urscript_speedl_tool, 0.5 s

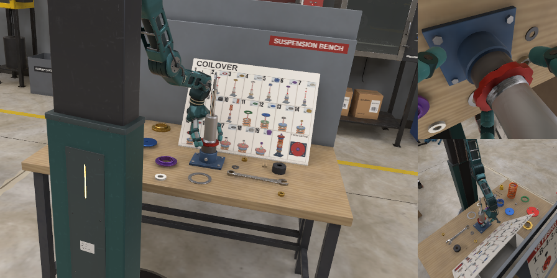R 40 609 1485, 34 87 -37, 58 -50 -64, 101, tips 0 -58 153, 51 29 153, -51 29 153. Base. Camera 692, 3 37 93, 100 -9 0

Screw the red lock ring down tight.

speedl(in_tool([-0.032, 0.013, 0.008, 0.00, 0.76, -1.31]), a=5)
rq_move(82)
set_thumb([0.000, 0.000, 0.000])
set_index([0.000, 0.000, 0.000])
set_middle([0.000, 0.000, 0.000])
set_base([0.000, 0.000, 0.000])
